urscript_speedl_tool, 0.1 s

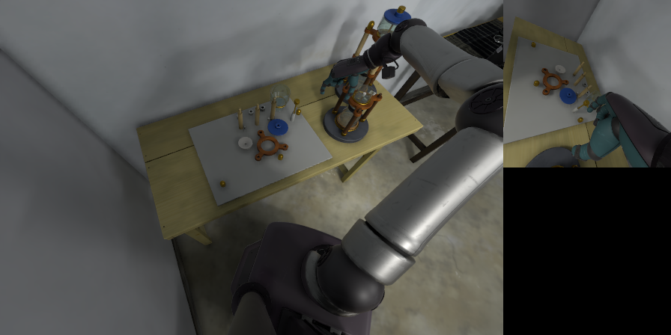R 292 535 560, 1 100 0, -96 1 28, 47, tips 15 4 125, 15 89 125, 6 43 74, -10 40 65, -21 39 59. Camera 749, 0 89 45, 100 0 0

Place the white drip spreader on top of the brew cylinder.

speedl(in_tool([0.097, 0.217, 0.074, 0.00, 0.00, -0.64]), a=5)
rq_move(130)
set_thumb([0.000, 0.000, 0.000])
set_index([0.000, 0.000, 0.000])
set_middle([0.000, 0.000, 0.000])
set_ring([0.000, 0.000, 0.000])
set_little([0.000, 0.000, 0.000])
